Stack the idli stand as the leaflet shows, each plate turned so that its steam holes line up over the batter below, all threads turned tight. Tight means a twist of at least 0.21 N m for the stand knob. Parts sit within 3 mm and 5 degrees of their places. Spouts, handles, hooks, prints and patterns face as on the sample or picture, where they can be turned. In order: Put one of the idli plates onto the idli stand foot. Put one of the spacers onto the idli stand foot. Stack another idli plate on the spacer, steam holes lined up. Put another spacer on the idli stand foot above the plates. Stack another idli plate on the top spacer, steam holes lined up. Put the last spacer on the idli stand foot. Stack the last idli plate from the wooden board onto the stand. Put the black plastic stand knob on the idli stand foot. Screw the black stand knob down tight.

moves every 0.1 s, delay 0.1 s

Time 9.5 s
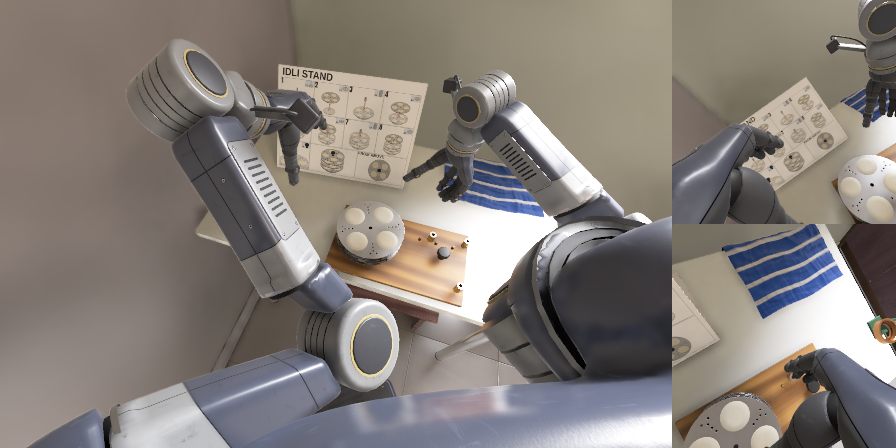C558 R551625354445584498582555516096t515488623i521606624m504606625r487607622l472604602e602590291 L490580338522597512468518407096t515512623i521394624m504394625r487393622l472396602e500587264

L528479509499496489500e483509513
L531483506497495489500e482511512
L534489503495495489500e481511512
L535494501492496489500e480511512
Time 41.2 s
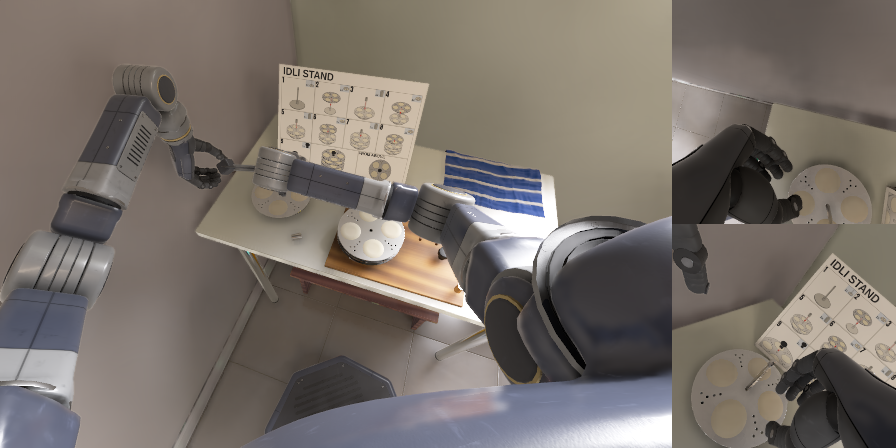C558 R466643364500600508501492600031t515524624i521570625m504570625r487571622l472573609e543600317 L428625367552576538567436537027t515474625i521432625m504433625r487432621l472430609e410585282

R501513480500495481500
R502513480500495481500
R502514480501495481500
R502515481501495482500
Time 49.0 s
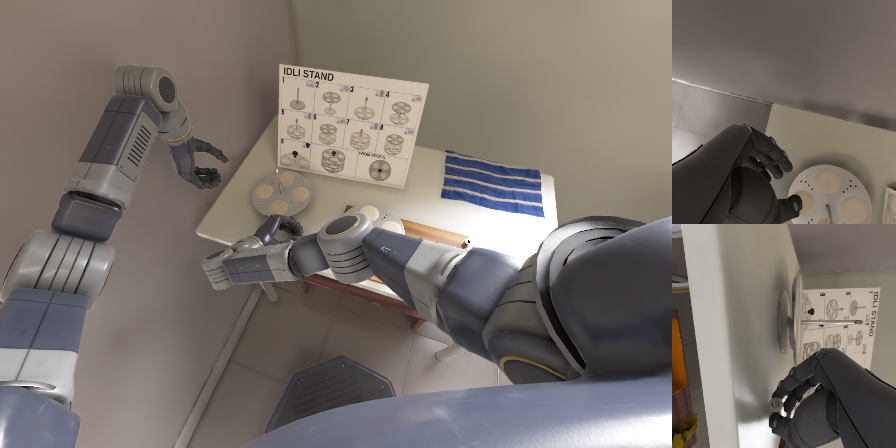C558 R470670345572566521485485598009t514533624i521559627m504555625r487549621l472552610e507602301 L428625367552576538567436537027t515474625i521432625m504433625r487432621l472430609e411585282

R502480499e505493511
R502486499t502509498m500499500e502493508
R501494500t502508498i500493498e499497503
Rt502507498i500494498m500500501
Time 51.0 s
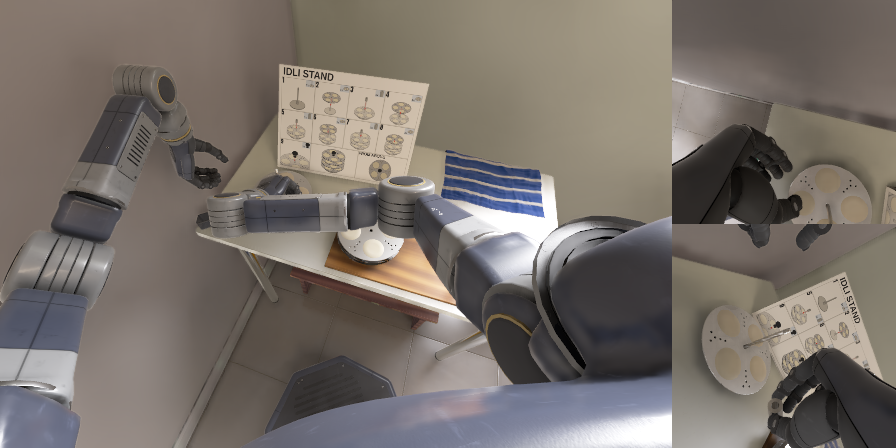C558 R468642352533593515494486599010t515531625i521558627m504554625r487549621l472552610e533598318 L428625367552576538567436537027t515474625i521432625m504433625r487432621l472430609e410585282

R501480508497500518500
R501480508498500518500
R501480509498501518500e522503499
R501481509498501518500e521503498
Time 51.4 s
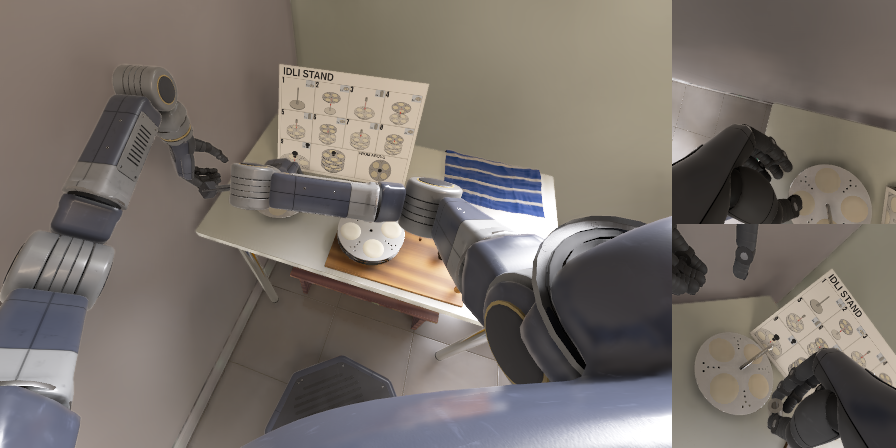C558 R467634356506599511498489599010t515531625i521558627m504554625r487549621l472552610e543599317 L428625367552576538567436537027t515474625i521432625m504433625r487432621l472430609e410585282

R500484511498501518500e520505496
R499488515498501518500
R498494521498501518500
R496499526498500519500
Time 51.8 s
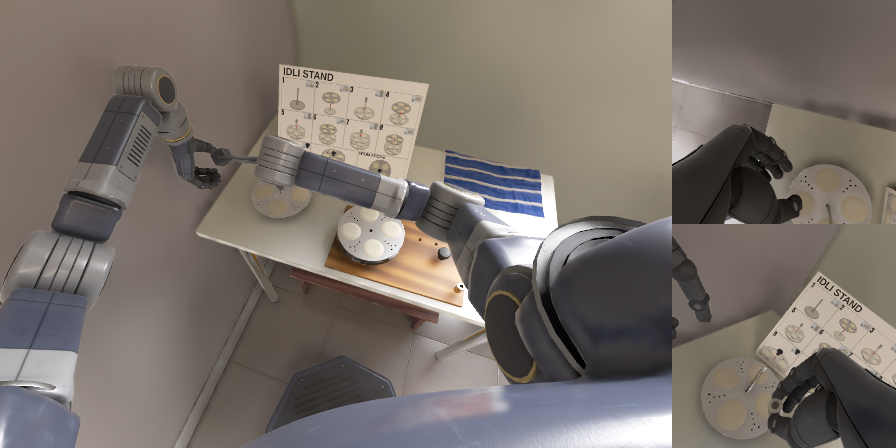C558 R466628362480598508502492600010t515531625i521558627m504554625r487549621l472552610e551602315 L428625367552576538567436537027t515474625i521432625m504433625r487432621l472430609e410586282

R495503529498500519500m500499499
R494505530498501518500t503509497i499492497e506505495
R494507528498501516500t503510497
R496507524499501514500t503512497i499491497
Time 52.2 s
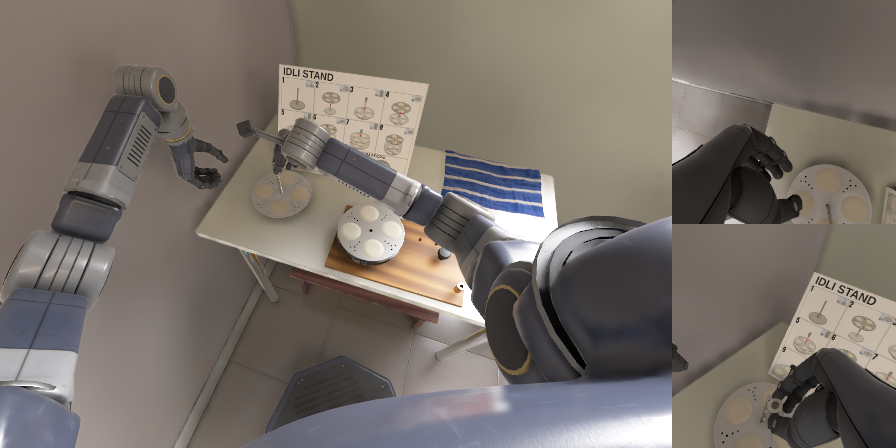C558 R462629375454589505505497600009t515531625i521558626m504554625r487549621l472552610e554605312 L428625367552576538567436537027t515474625i521432625m504433625r487432621l472430609e410585282

R497509515499500509500t502513497i499490497
R499509506500500505500t502513496m501498499
R499506501t502511496m501498499
Rt502509498i499490497m500499500
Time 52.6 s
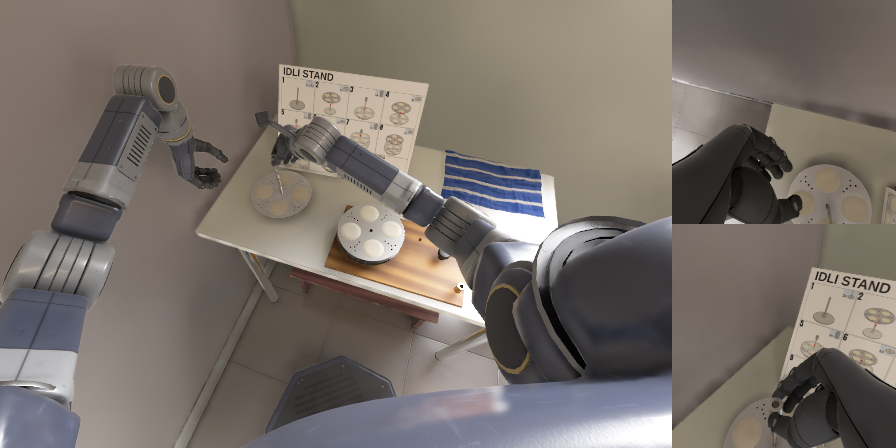C558 R461633381443582504505499600009t515533624i521559627m504554625r487549621l472552610e554607310 L428625367552576538567436537027t515474625i521432625m504433625r487432621l472430609e410585282

R500500499
Rt502509498
Rt502508498i500492497
Rt502507498i500493498m500501500
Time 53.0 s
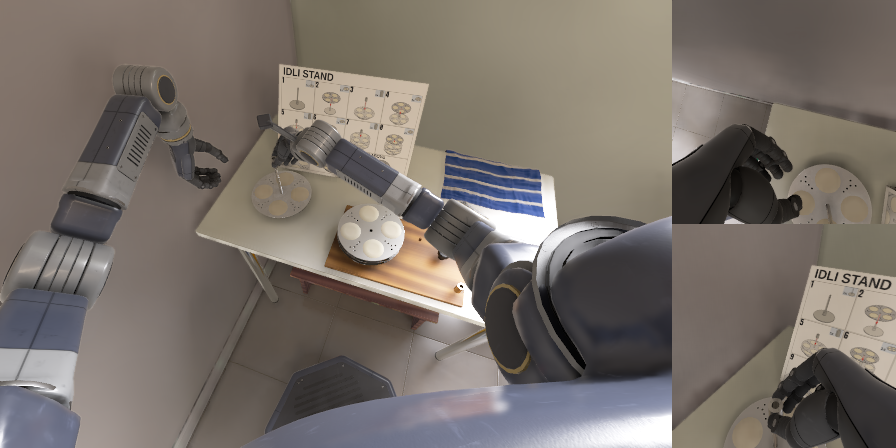C558 R461633381444582504505499600009t515532625i521558627m504554625r487549621l472552610e554607310 L428625367552576538567436537027t515474625i521432625m504433625r487432621l472430609e410585282

hold
R500500498501500500500
R500501498502500501500
R499503498503500502500
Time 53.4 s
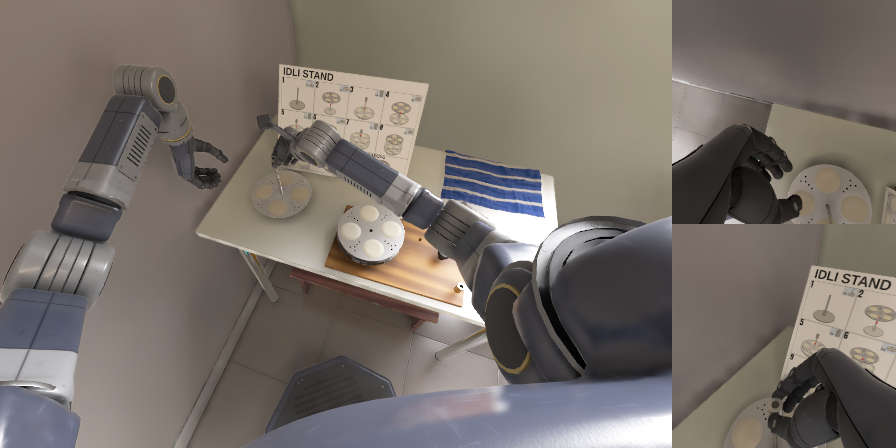C558 R460634381443582505505498600010t515532625i521559627m504555625r487549621l472552610e554608309 L428625367552576538567436537027t515474625i521432625m504433625r487432621l472430609e410585282

R499505497503500502500
R500507498
R501509499501500500500
R501516499
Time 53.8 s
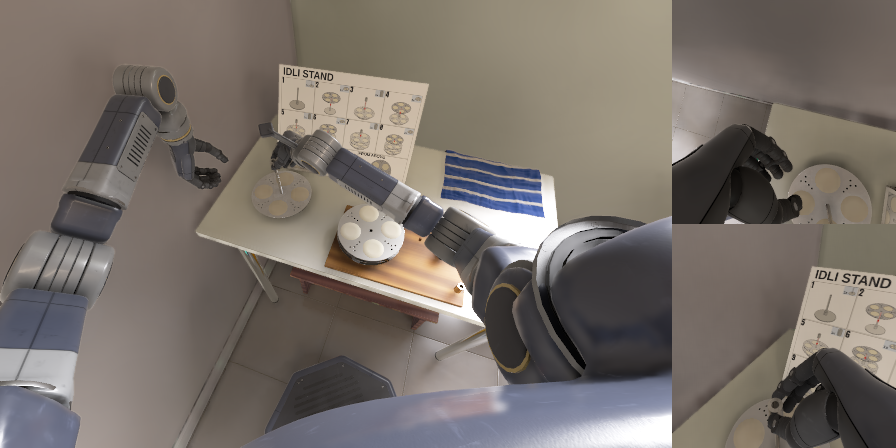C558 R460636381442581508505495600010t515532625i521559627m504555625r487549621l472552610e554610307 L428625367552576538567436537027t515474625i521432625m504433625r487432621l472430609e410585282

R500522498e498503496
R500529499e497504496
R500533499e496506494
R500535499e494507494
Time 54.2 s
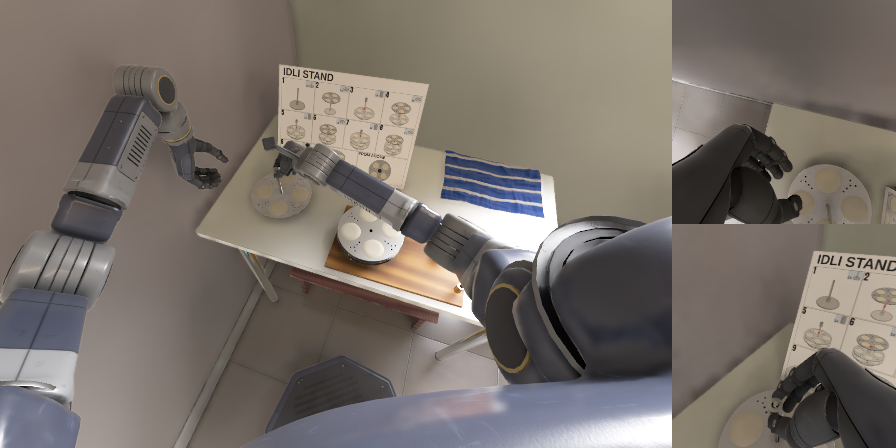C558 R460647381442581508505495600010t515532625i521559627m504555625r487549621l472552610e553613304 L428625367552576538567436537027t515474625i521432625m504433625r487432621l472430609e410586282

R500532499t501505499i499494498m500499500e493505495
R501524499t500502500i500498500m500499500e494503497
R501515498t500499500i500501500m500501500r500501500l500501500
R500508498t500498500i500502500m500503500r500503500l500503500
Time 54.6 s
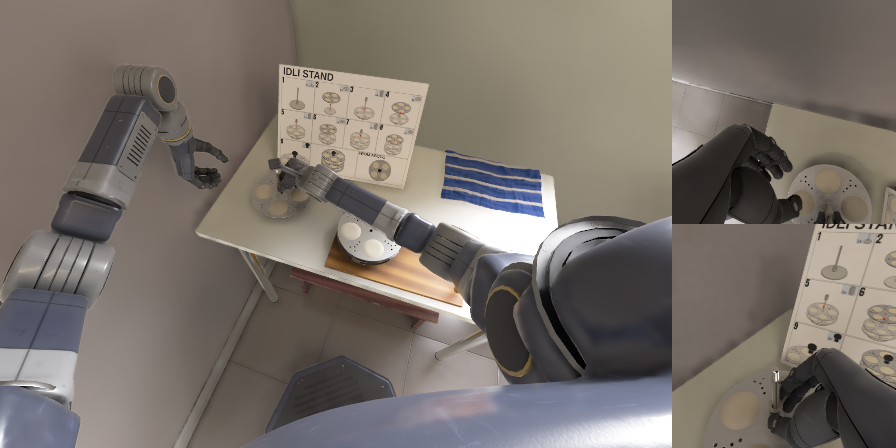C558 R460660381442581508505494600011t515531625i521559627m504554625r487549621l472552610e552615302 L428625367552576538567436537027t515474625i521432625m504433625r487432621l472430609e410585282

R500502499t500497500i500503500m500504500r500504500l500504500
Rt500496500i500504500m500505500r500505500l500505500
Rt500494500i500509499m500510500r500517501l501511500
Rt500497499i500506498r500515500l500512500
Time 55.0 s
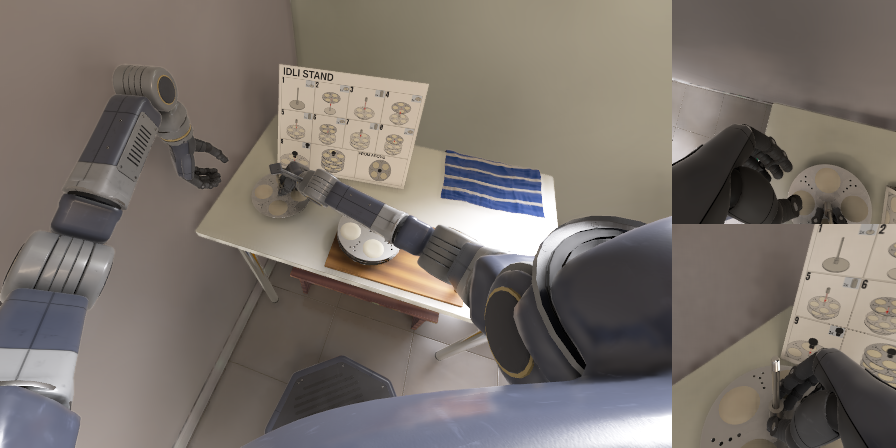C558 R460661381442581508505494600019t515527625i521563627m504559625r487554621l472557610e551615302 L428625367552576538567436537027t515474625i521432625m504433625r487432621l472430609e410585282

Rt500499499r500509500
Ri500500499r500503500l500506500
R500498500t500501500
hold
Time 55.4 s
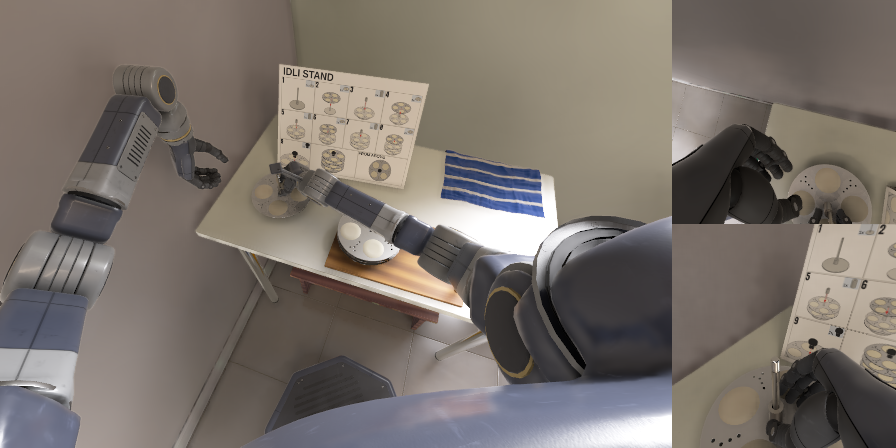C558 R460661381442581508505494600027t515526624i521568625m504567625r487567622l473568610e551615302 L428625367552576538567436537027t515474625i521432625m504433625r487432621l472430609e410585282

hold
hold
R500492498499500499500
R500483498498500498500
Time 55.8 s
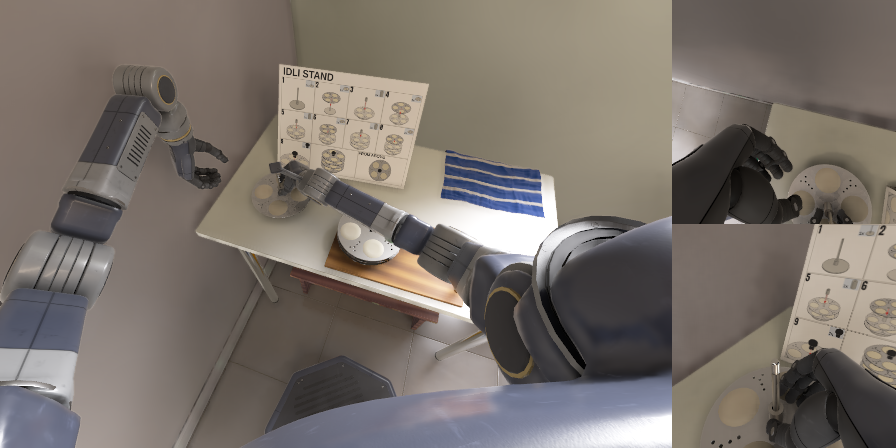C558 R460660381442581507505495600026t515526624i521568625m504567625r487568622l473569610e551614303 L428625367552576538567436537027t515474625i521432625m504433625r487432621l472430609e410585282

R499473499497500496500
R499468499496500496500t500504500i500497500m500496500r500495500l500496500
R499473499497500497500t500505500i500496500r500494500l500495500e500486515
R500482499498500498500i500496500m500495500r500494500l500495500
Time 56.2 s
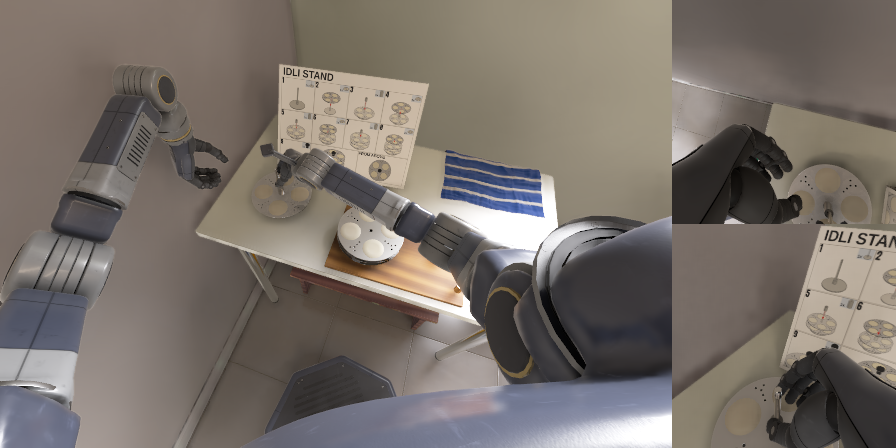C558 R460648381446584503505499600021t515529624i521565625m504564625r487564622l473566610e552610308 L428625367552576538567436537027t515474625i521432625m504433625r487432621l472430609e410585282

R500491499t500504500i500496500m500495500r500494500l500494500
R500497499t500504500i500496500m500495500r500494500l500494500
R500499499t500504500i500496500m500495500r500494500l500494500
Rt500504500i500496500m500495500r500494500l500494500
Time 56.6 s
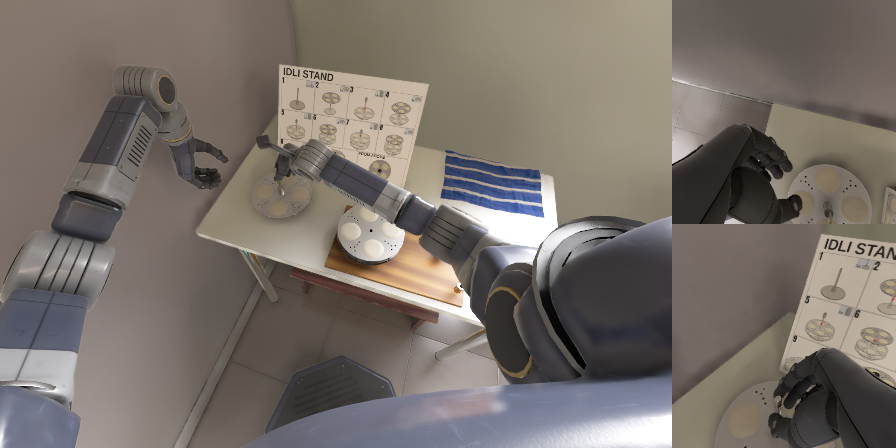C558 R460646381447585503505500600010t515534624i521560625m504558625r487556622l473559610e552609309 L428625367552576538567436537027t515474625i521432625m504433625r487432621l472430609e410586282

Rt500504500i500496500m500495500r500494500l500494500
Rt500504500i500495500m500495500
Rt500499500i500495500m500496500
Rt500499500i500495500
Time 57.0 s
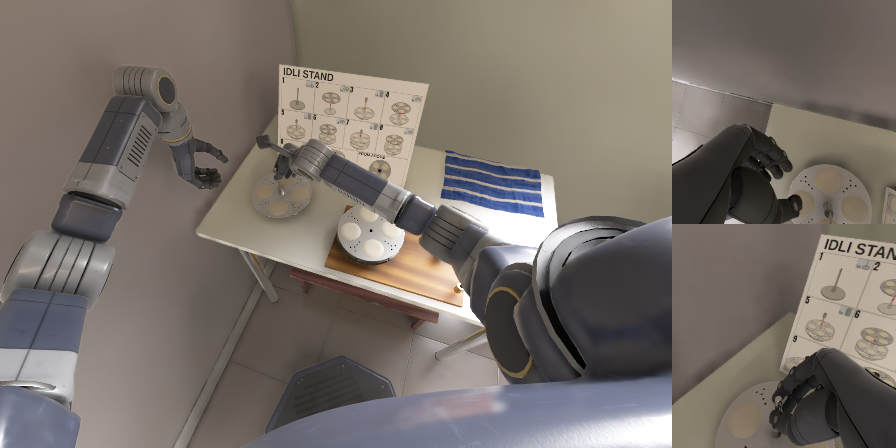C558 R459646381447585503505500600003t515536625i521556626m504552625r487551622l472553610e552609309 L428625367552576538567436537027t515474625i521432625m504433625r487432621l472430609e410586282

R500497499t501507498i499497499m501499499r500498500l500497499
R500494499t502517494i499493496m501497498
R500491497500501500500t502516495l500498500
R500488495501502500500t502517494i499491496m500495497
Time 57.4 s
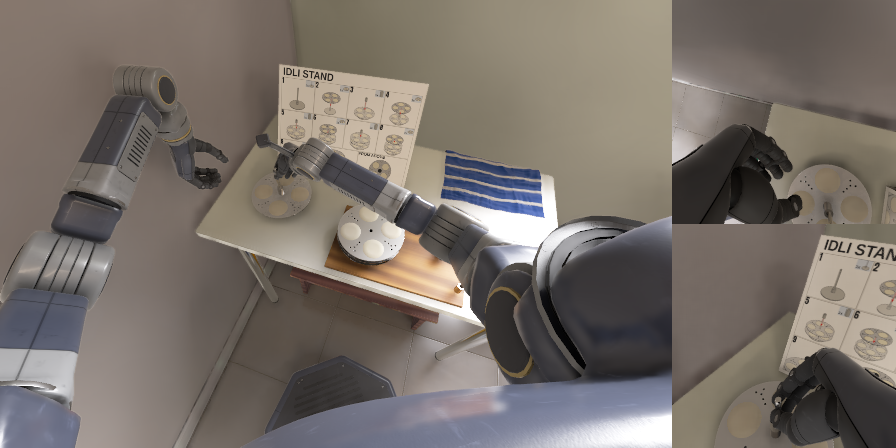C558 R460645380448585503506501600000t514539624i521556625m504552625r487549622l472551609e552609309 L428625367552576538567436537027t515474625i521432625m504433625r487432621l472430609e410586281

R499491488501505501500t503518493i499488495m500494497
R500496481500509500500t504518493i499485494
R499497474500512500500t505519492i499482493
R498498470501515500500t506522490i499481492m501495498
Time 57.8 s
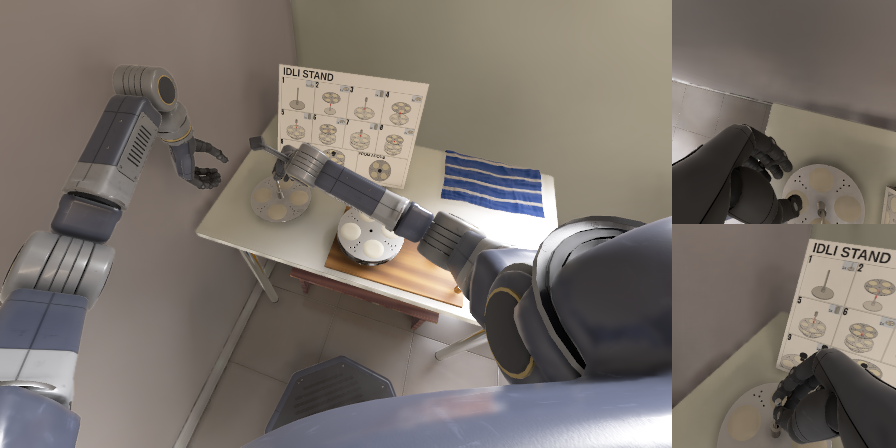C558 R459643373448585509518500598000t513543623i521557626m504550624r487549622l472551609e550612305 L428625367552576538567436537027t515474625i521432625m504433625r487432621l472430609e410586281

R498498468501516501500t506522489i499480491m501495497e489510489
R499496469500516500500t506523489i498479491m501494497r500499500l500499500
R499497473500514500500
R499499477501511500500t507522490m500493497
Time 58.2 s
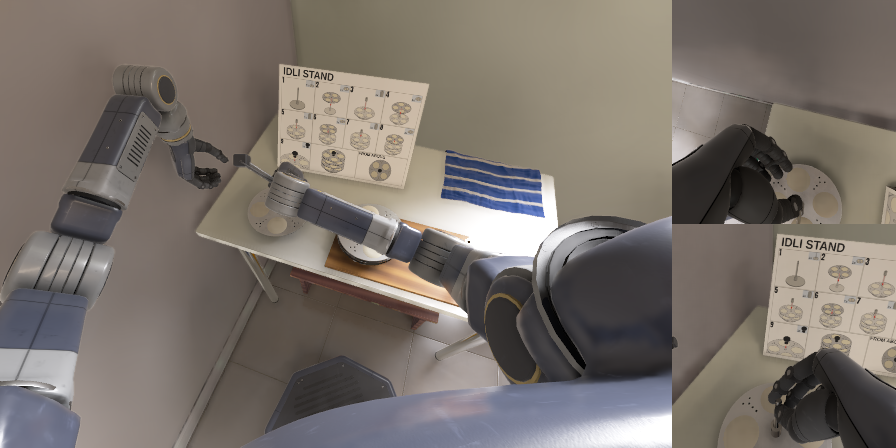C558 R459643361452585521541500591000t513543622i520558626m505549624r487548622l472550609e546616300 L428625367552576538567436537027t515474625i521432625m504433625r487432621l472430609e410585281

R500503484500507500500i500478490
R499507490499503500500t504523488i503485493r500501500l500501500
R500510497r500503500l500503500
R500507499i498485493l500503500
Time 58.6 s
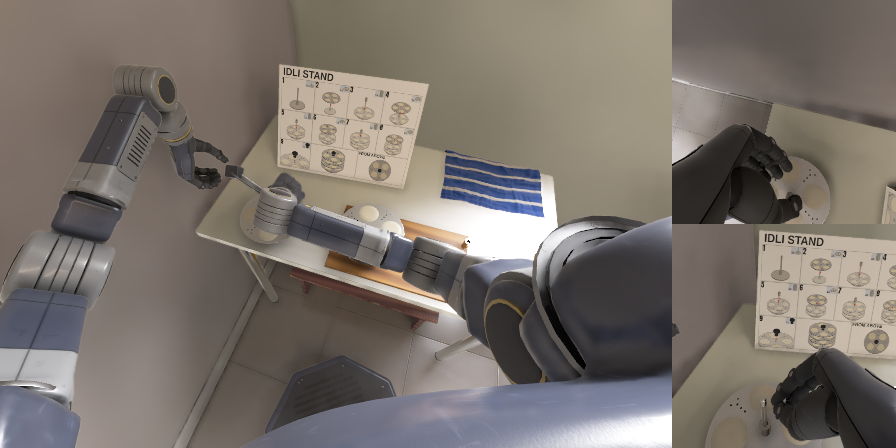C558 R458645358453585525547500588000t516549621i525552625m504548624r487549622l472551609e544618298 L428625367552576538567436537027t515474625i521432625m504433625r487432621l472430609e410585282

R501503499500500500500t501510495i496491496m500501499r500506500l499506500
Rt500491501i497505499m500512501r501508500l499508500
R501500499t500478504i499512500m500517502r501512500l500515500
Rt500477504i499512500m500513501r501508499
